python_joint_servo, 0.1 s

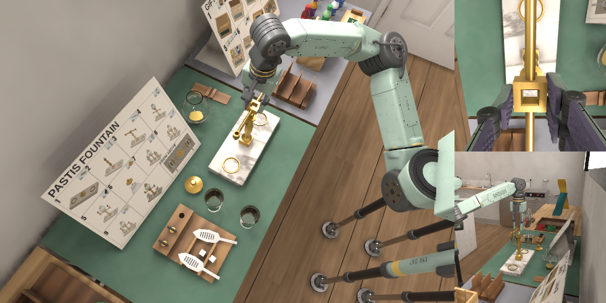R joints 61 112 -68 93 -66 109 -40, 690 -79 251, 0 0 -100, 99 -16 1, 31. Torso joints 618. Base. Camera 625 422 961, 11 -42 -90, -94 -34 4
arm.servo_j([1.069, 1.958, -1.184, 1.626, -1.143, 1.902, -0.704])
arm.gripper.move(0.031)
torso.move(0.618)
base.move(0.000, 0.000, 0.000)

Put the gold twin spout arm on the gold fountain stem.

arm.servo_j([1.068, 1.953, -1.191, 1.628, -1.149, 1.897, -0.703])
arm.gripper.move(0.000)
